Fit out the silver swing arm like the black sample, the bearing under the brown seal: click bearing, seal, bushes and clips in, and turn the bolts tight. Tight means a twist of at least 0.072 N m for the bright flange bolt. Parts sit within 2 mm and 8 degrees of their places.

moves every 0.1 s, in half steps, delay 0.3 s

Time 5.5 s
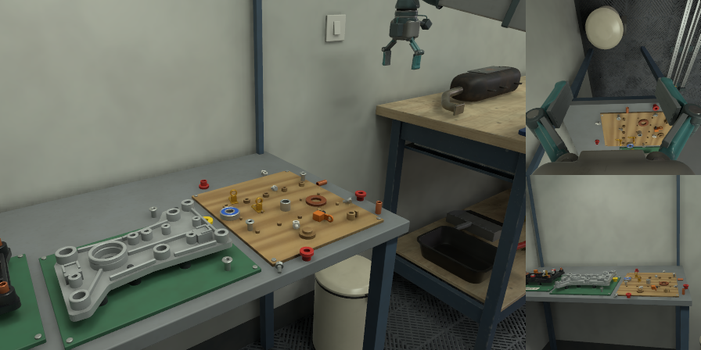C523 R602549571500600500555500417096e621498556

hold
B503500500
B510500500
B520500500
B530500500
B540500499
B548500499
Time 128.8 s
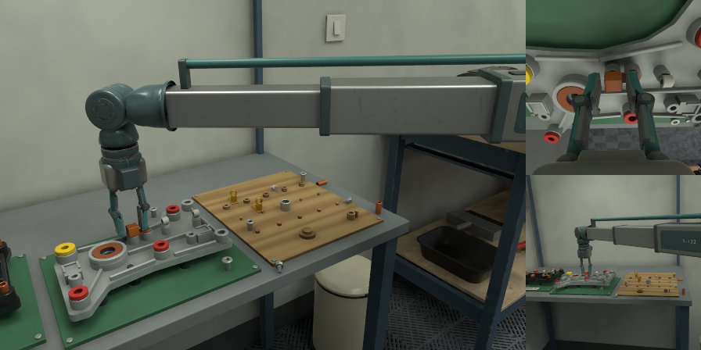C523 R436599424500600500583500556031e461541422

R500416520
R496420554
R493442592
R490494622
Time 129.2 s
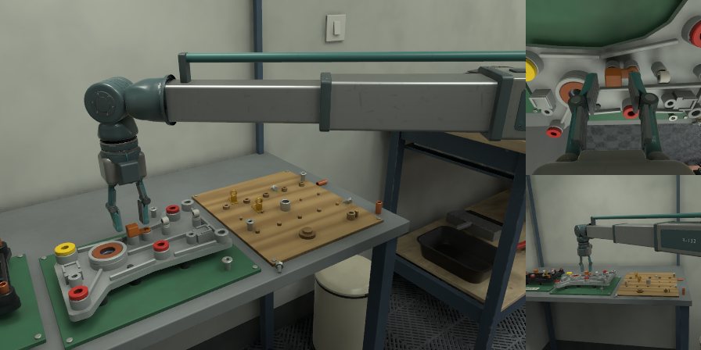C523 R436594425500600500583500556037e461538422

R489538634
R491570634
R491584632
R492582622
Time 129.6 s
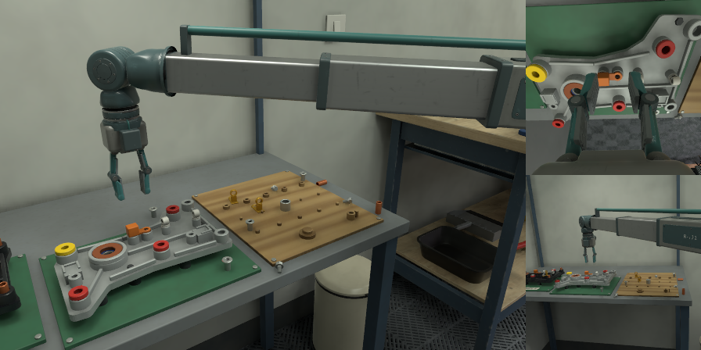C523 R435584437500600500583500556037e460529433

R491574610
R495556582
R496538556
R498520532
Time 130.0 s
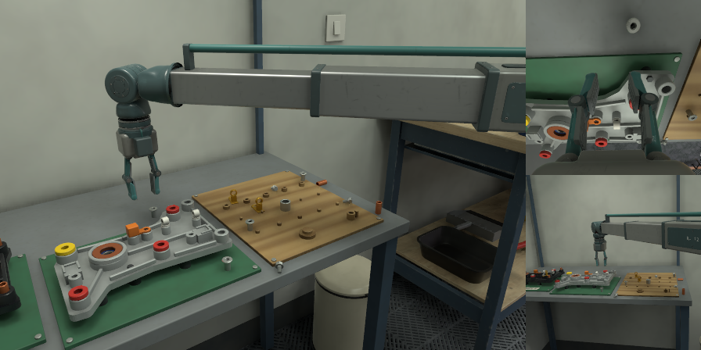C523 R434596458500600499583500556037e458539452

R500510514
hold
hold
hold
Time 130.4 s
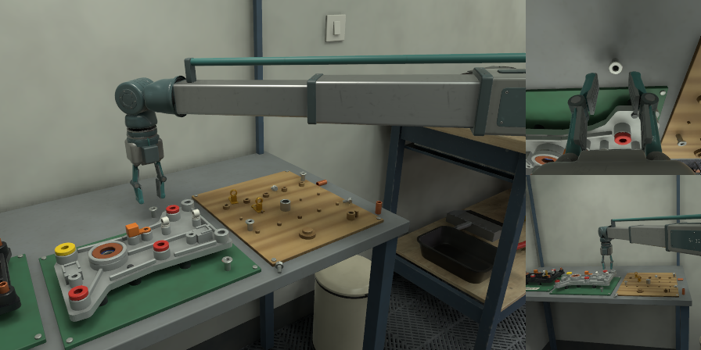C523 R433604470500600499583500556037e457546462

R500510500500498500500
R500520500500494500500
R502530500500492500500
R502536498
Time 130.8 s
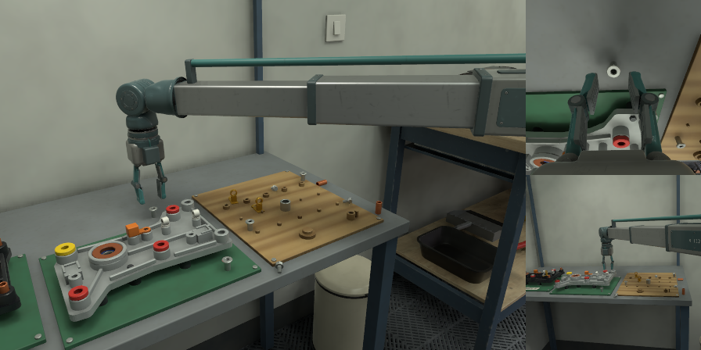C523 R433605470500600500583500556037e457547463

R500530498500496500500
R500520500
R500510500
hold
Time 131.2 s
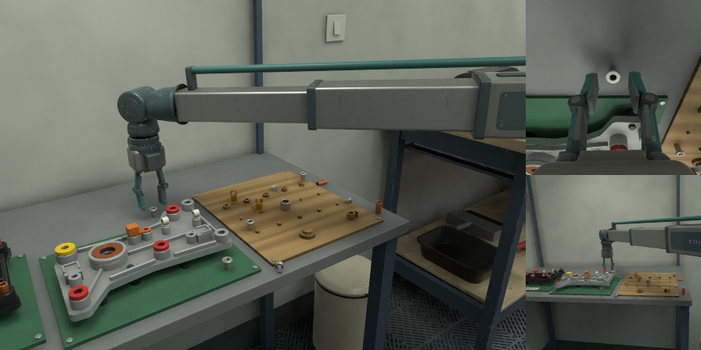C523 R433610470500600500581500559037e457551463

R500502500
R500500500500500500463
hold
R500500500
hold
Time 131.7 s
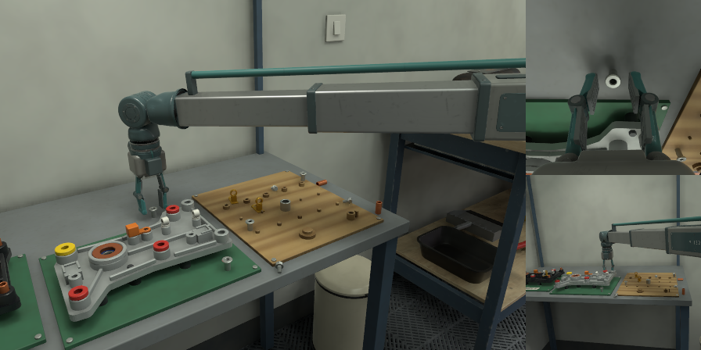C523 R433611470500600500581500559037e457552463

hold
hold
hold
hold
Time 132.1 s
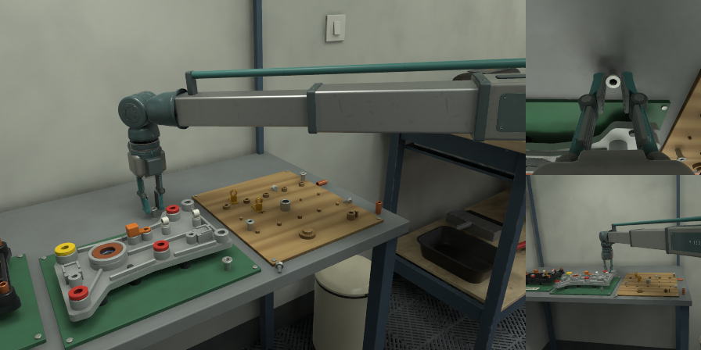C523 R433611470500600500581500559018e457552463

hold
hold
R500488498
R502474496
R514450483
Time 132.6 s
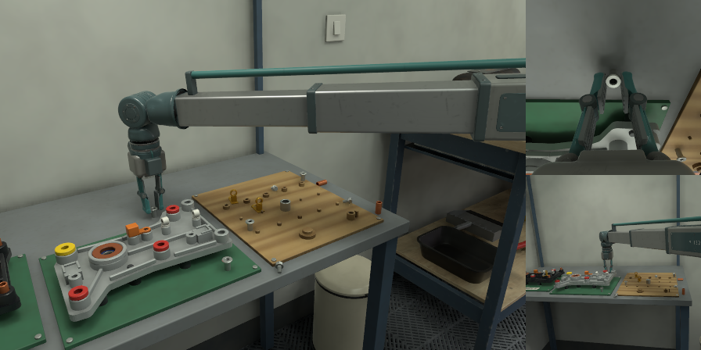C523 R433611470500600500581500559018e457552463

R528430467500502500500
R547420439502504500500
R564420417
R573434410500506500500
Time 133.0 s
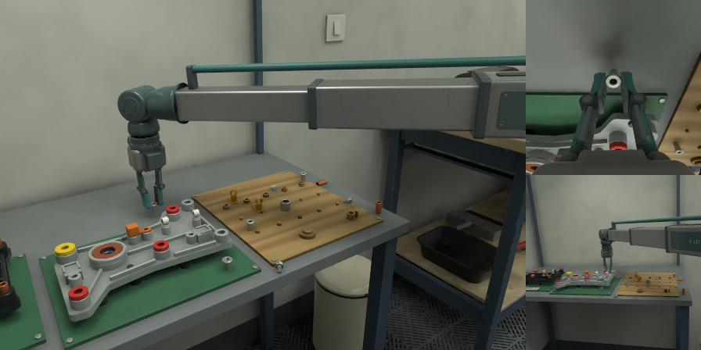C523 R434606469500600500581500559018e458549462

R570450413
R554474434
R536494454500504498500
R519504476
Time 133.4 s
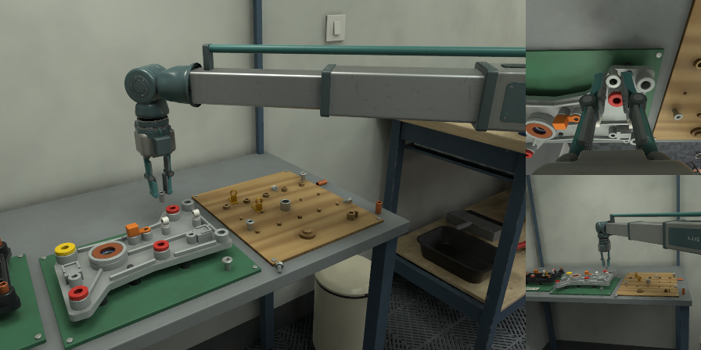C523 R444594456500600500582500557018e467538451

hold
R502502496500500500500
hold
R500500500
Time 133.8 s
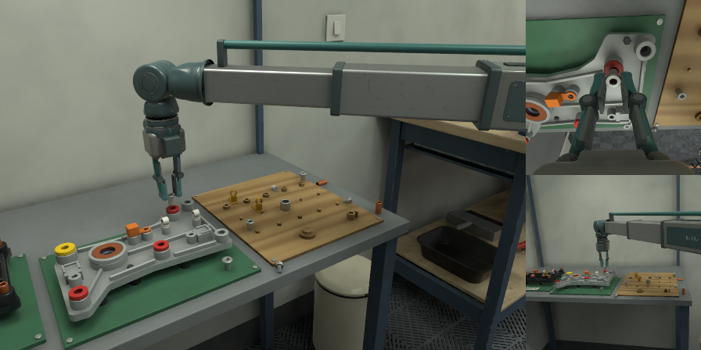C523 R450592448500600500583500555018e474535443

hold
R500504502498500500500
R500510500
R500518500496500500500
R500524500498500500500
R500526500
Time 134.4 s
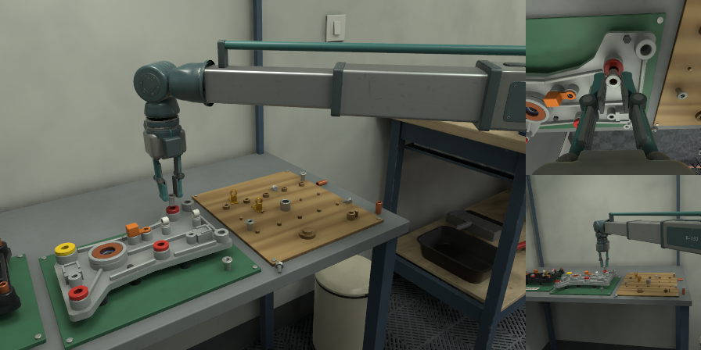C523 R450592448500600500583500556018e474536442

R500528500
R498522500
hold
hold
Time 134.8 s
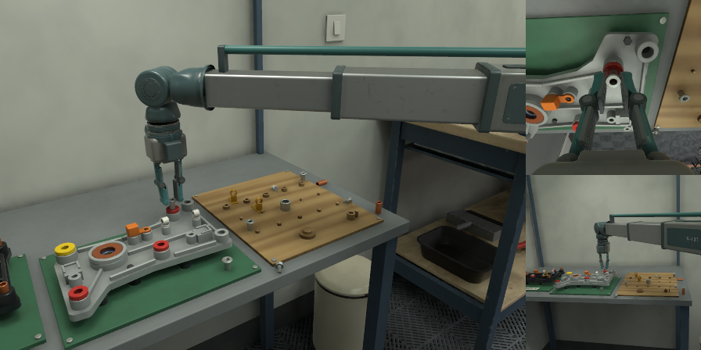C523 R450596448500600499583500556018e474539443

hold
R500500500
hold
R500500500500500500512
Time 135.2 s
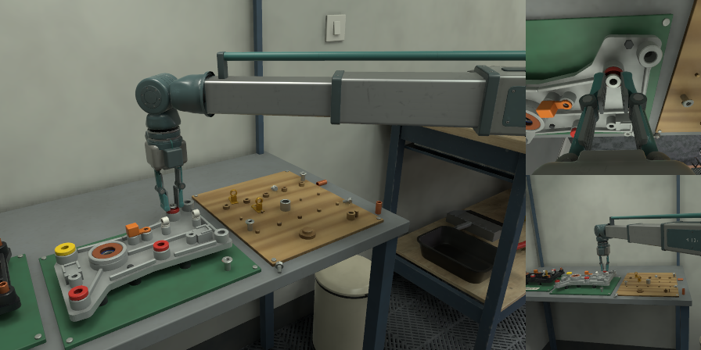C523 R450598448501600499583500556018e474541443

hold
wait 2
R500498500
R502488498
R507474493
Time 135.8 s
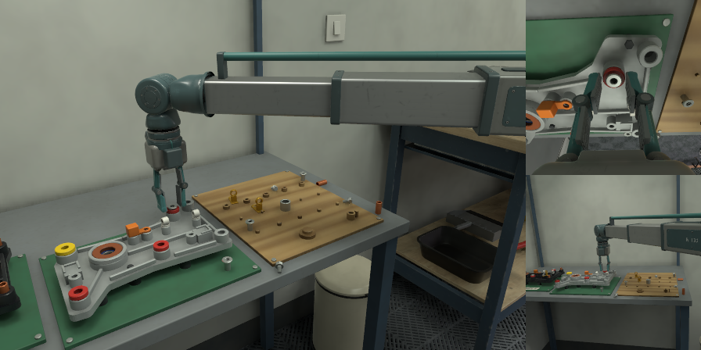C523 R450598448501600499583500556030e474541443

R528464469
R553462444500498500500
R580476415
R596492396500496500507
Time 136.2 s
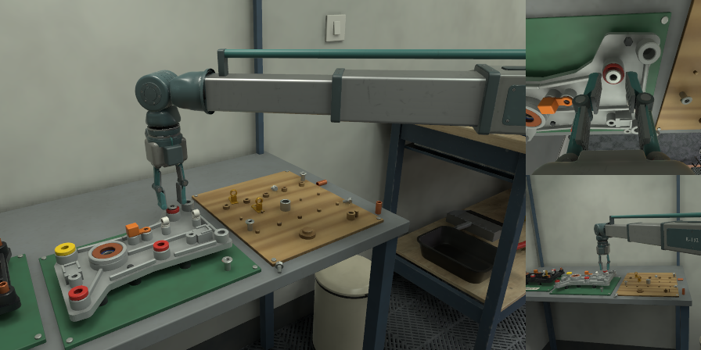C523 R451596448501600499583500556030e474540443

R606510385502496500500
R608522386502496502500
R599536393500496502500
R585546409500496500500
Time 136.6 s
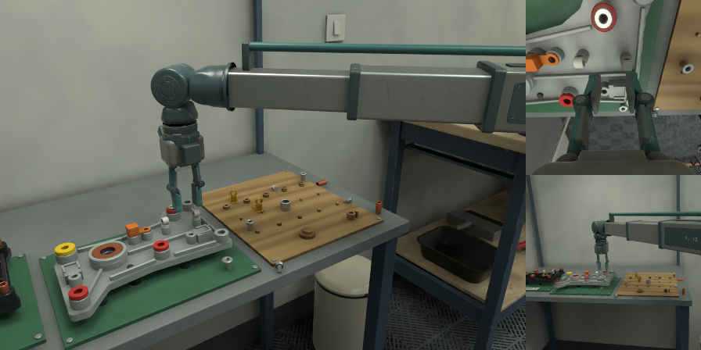C523 R463592434500600499582500557030e485536432

R560550436
R535544462
R516530484
hold
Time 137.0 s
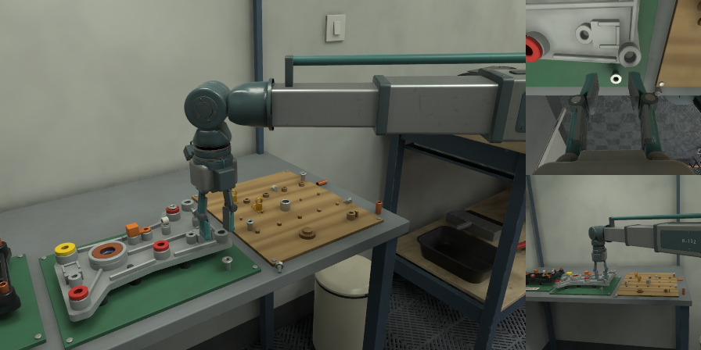C523 R479598417500600500581500559037e502540416

hold
hold
hold
R500508500
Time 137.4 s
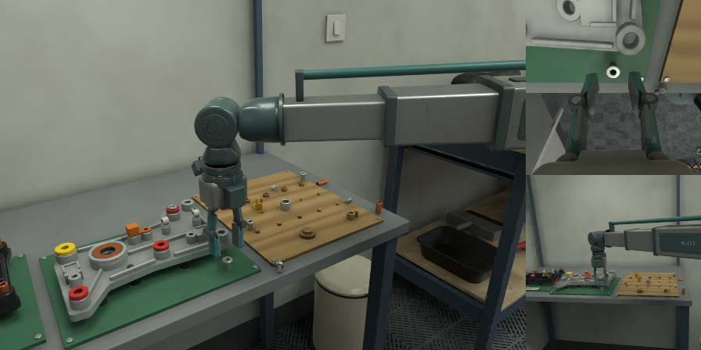C523 R482603414500600500581500559037e507545411

R500518498
R500528498
R500534498
R500528500
R500520500
hold
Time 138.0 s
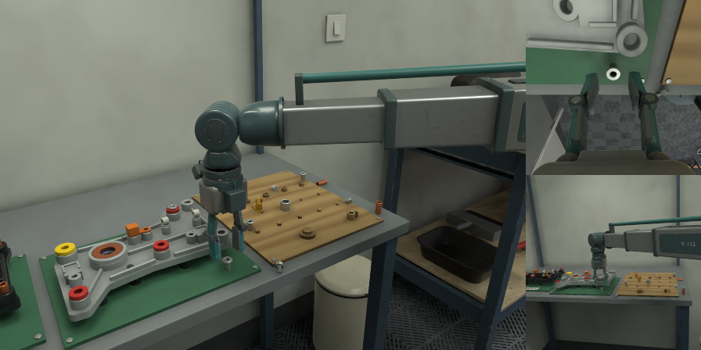C523 R482605413500600500581500559037e507547411

hold
hold
R500500500500500500463
hold
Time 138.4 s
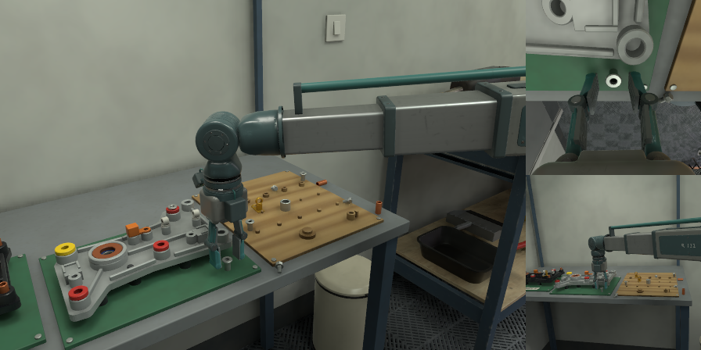C523 R482609413500600500581500559037e507550411

hold
hold
hold
hold
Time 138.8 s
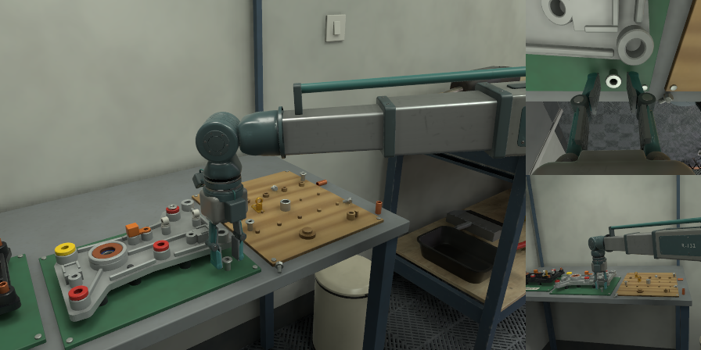C523 R482609413500600500581500559021e507550411

hold
hold
hold
hold
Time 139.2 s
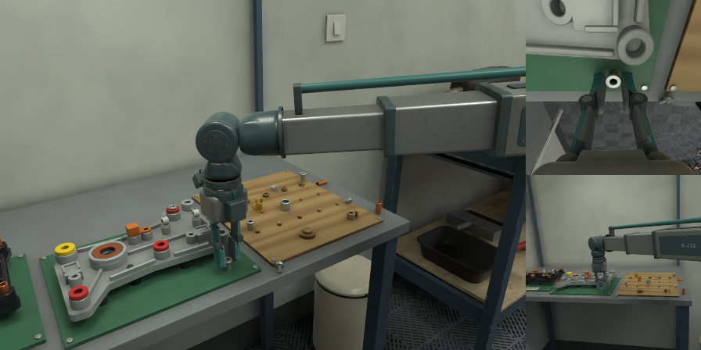C523 R482609413500600500581500559019e507550411

R498488500
R496472500
R480448500
R456430497
R420428497500502500500
R388436493500506500500
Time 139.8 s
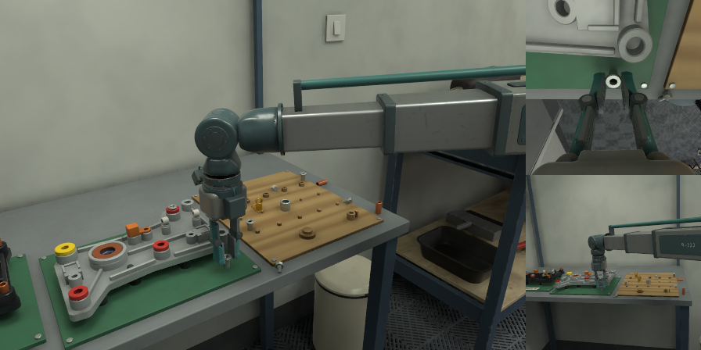C523 R481605413500600500581500559019e506547411

R376456494
R380470494500506500500
R406484495
R436492497
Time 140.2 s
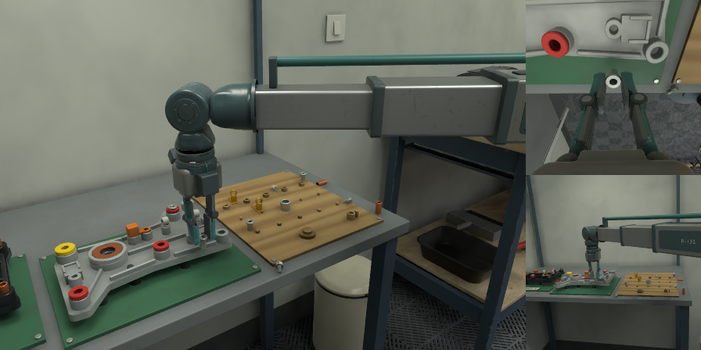C523 R468596413500600500582500558019e496539411

R466496498500502502500
hold
hold
hold
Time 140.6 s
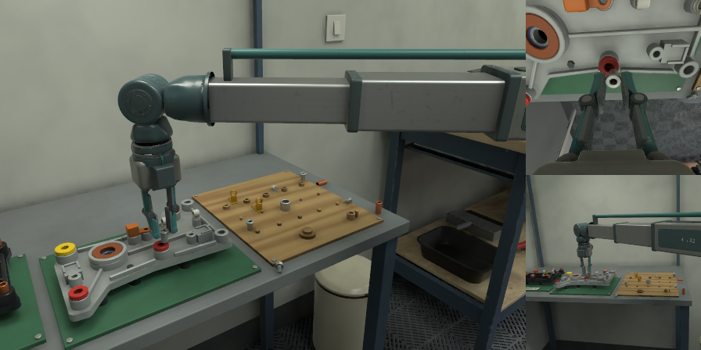C523 R453593412500600500583500556019e479536410

R498506502498500498500
R496514502
R496522502
R498526502
R500526502
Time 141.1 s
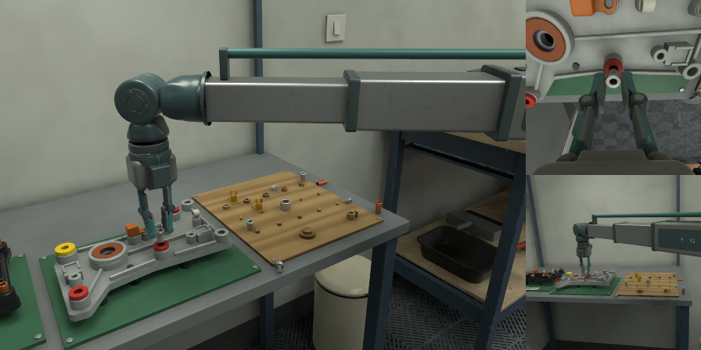C523 R452593412500600500583500556019e477536411

R498530502
hold
R498512500
hold
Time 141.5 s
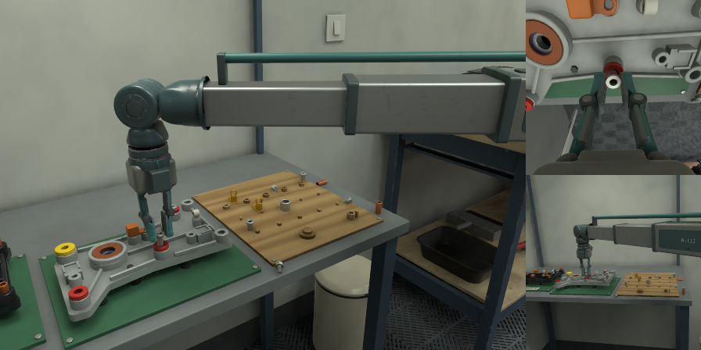C523 R452595412501600499583500556017e477538411

R498502500
hold
hold
R498500500500500500513
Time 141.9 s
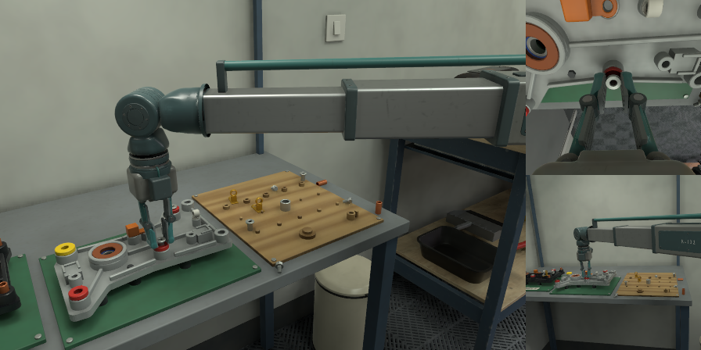C523 R452598412501600499583500556017e477541411

hold
hold
hold
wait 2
R502492500
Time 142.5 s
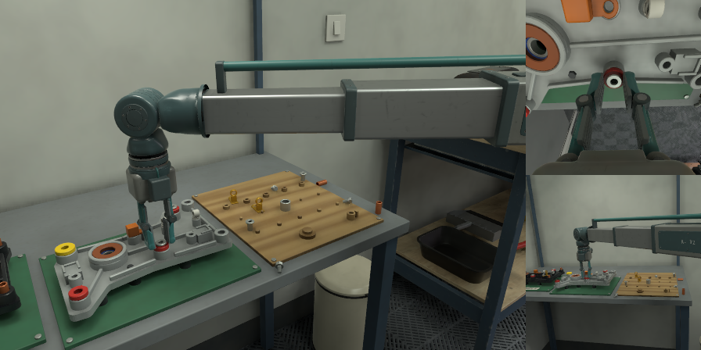C523 R452598412501600499583500556029e476541411

R504480502
R522468521
R549466548
R579476580
R603496600
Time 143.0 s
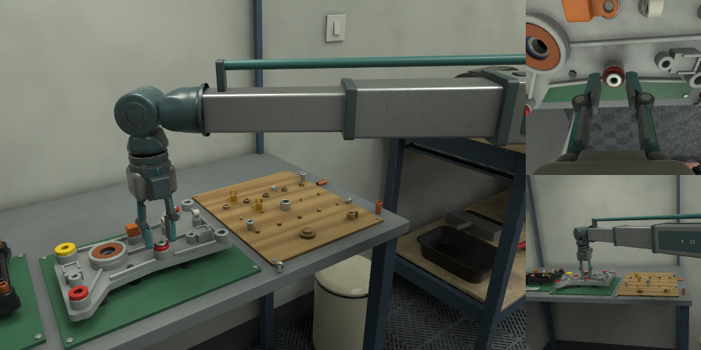C523 R452597412501600499583500556030e477540411

R616514614500500500506
R621526619
R618532616502500500500
R610536607
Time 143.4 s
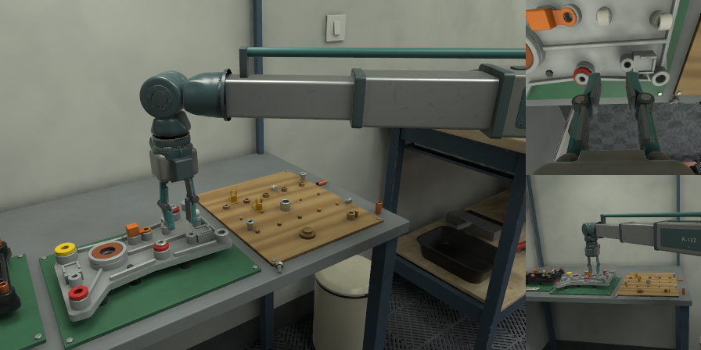C523 R463593423501600499583500556030e487536420

R593538587
R565536562
R538528539
hold
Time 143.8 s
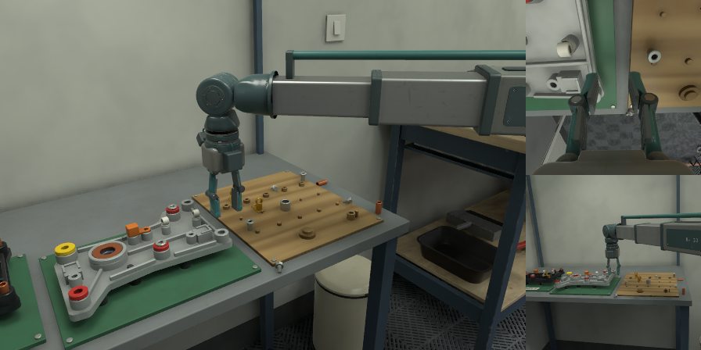C523 R482598442500600499583500556036e506540436

hold
R502502502
hold
hold
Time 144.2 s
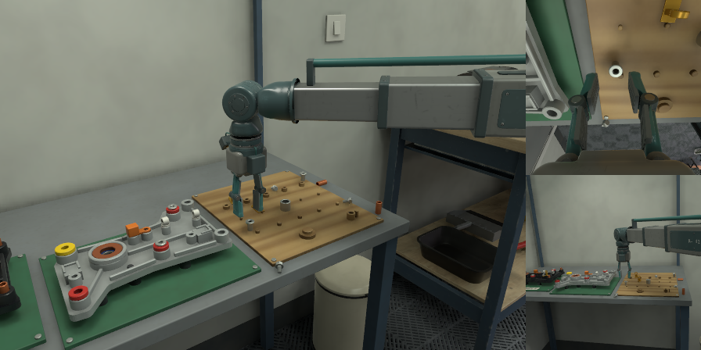C523 R491603450500600500583500556036e514545443

R502508498500498500500
R502518498500494502500
R502528498500492502500
R502534498500492502500
R502528500
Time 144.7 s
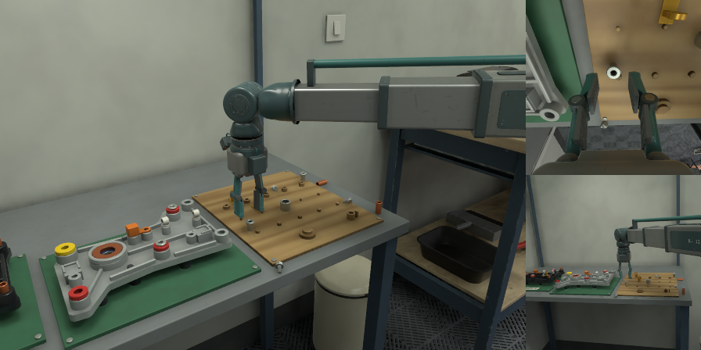C523 R491603450501600500583500556036e514545443

R500520500
R500508500
hold
hold
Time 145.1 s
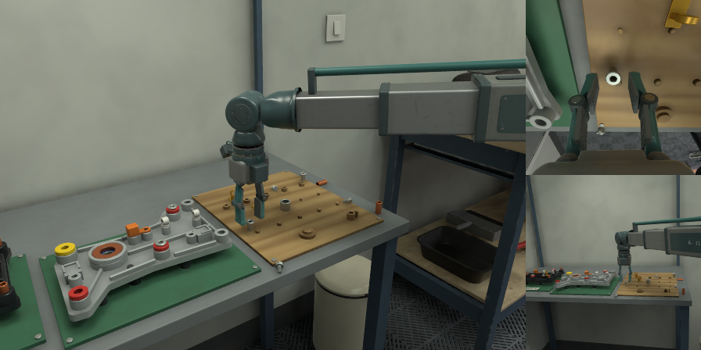C523 R491608450500600500581500559036e515549443

R500500500502500500464
hold
hold
hold
hold
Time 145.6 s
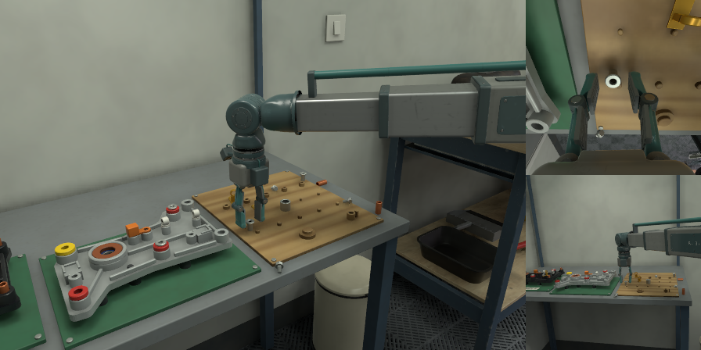C523 R491609450499600500580500559036e515550442

hold
hold
hold
hold
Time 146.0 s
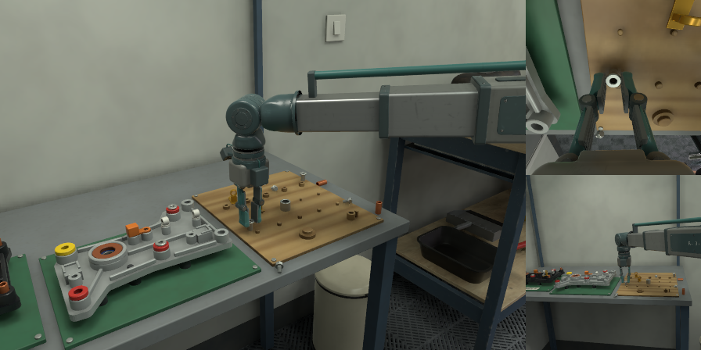C523 R491609450499600501580500559018e515550442

hold
R500488500
R496472496
R484446482
R468428462
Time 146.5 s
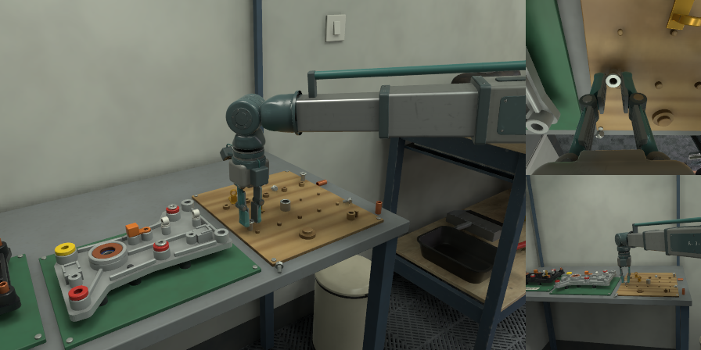C523 R491609450499600501580500559018e515550442

R443428435
R422436410
R406454393498502498500
R399466384
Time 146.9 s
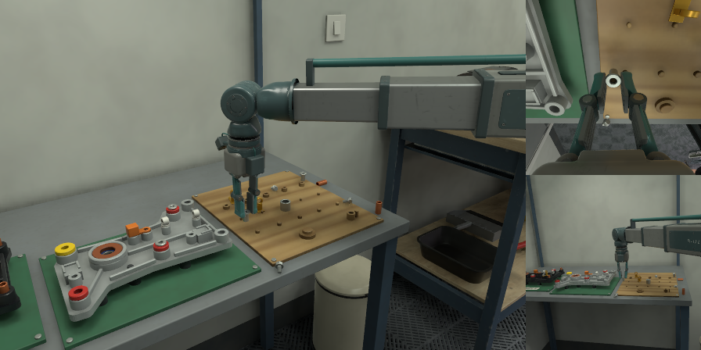C523 R487599445499600501581500559018e511541438

R395478381498504500500
R395482381
R395482379
R395482379500502500500
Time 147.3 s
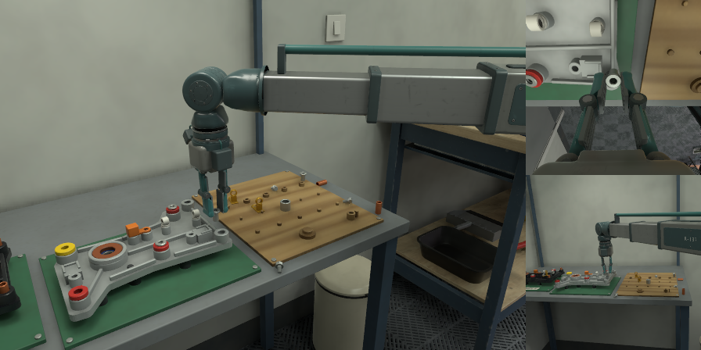C523 R473593430500600500581499559018e500536427

R395482379500502500500
R393482379500504500500
R393486379
R395490381
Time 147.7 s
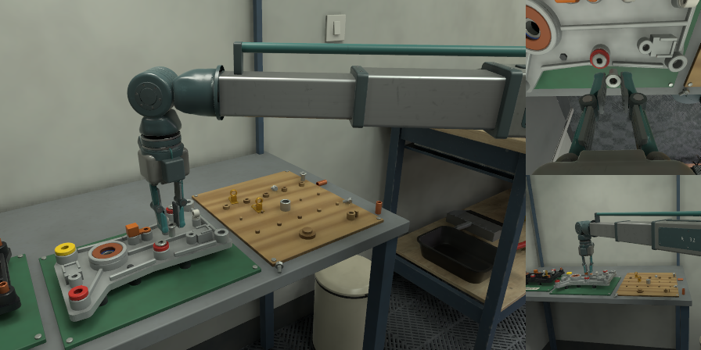C523 R456590410500600500582500557018e483534411

R404504390500502502500
R416516404
R441528433
R464532460
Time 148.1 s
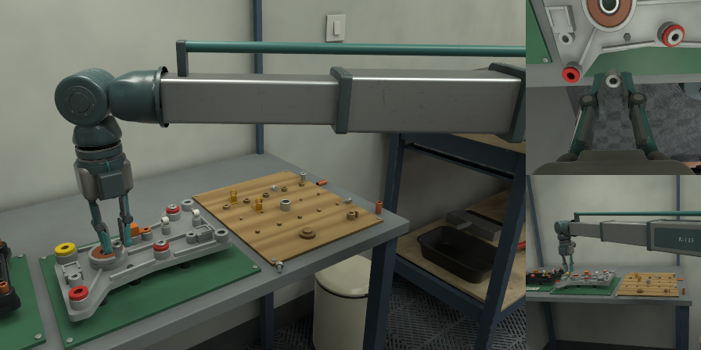C523 R438588391500600501583499556018e465532393

R484524482
hold
hold
hold
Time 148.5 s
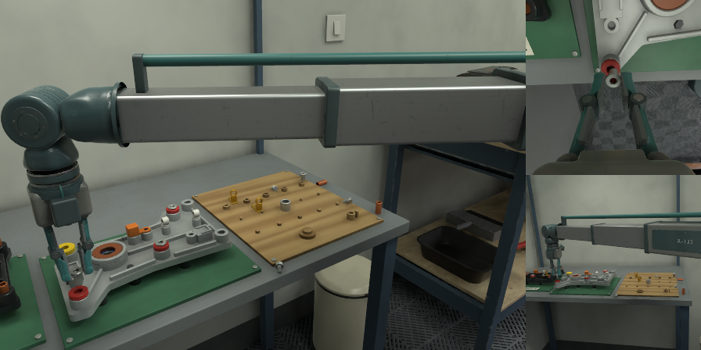C523 R428592380500600501583500556018e454535382

hold
R500506500498502498500
R500514500496502498500
R500522500
R500526500
R500526500
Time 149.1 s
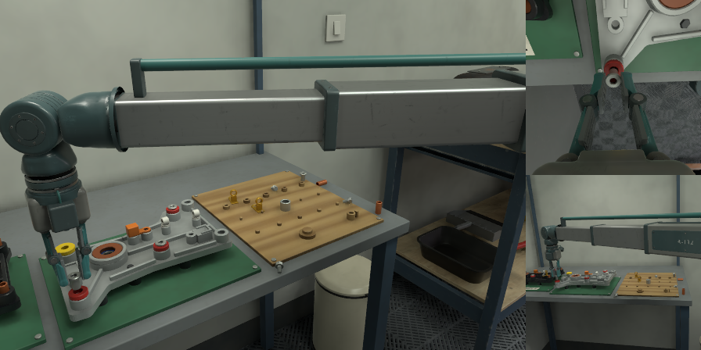C523 R428593379500600500583500555018e453536381

R500526500
R500514502
hold
hold
